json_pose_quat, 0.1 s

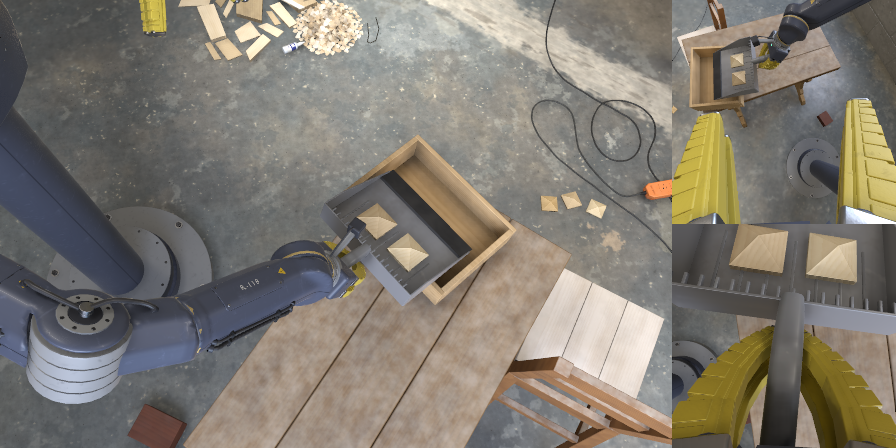R 719 -9 847, 24 43 -87, 86 -51 -1, 0. L 436 148 1259, 48 -48 -73, -57 -81 15, 110. Camera 774 -370 1926, -9 38 -92, 96 29 2
{"right": {"position": [0.719, -0.009, 0.847], "rotation": [0.130, -0.841, -0.478, -0.217], "gripper": 0.000}, "left": {"position": [0.436, 0.148, 1.259], "rotation": [0.177, 0.895, -0.255, 0.320], "gripper": 0.110}}

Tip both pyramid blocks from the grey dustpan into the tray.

{"right": {"position": [0.723, -0.003, 0.850], "rotation": [0.112, -0.849, -0.482, -0.184]}}
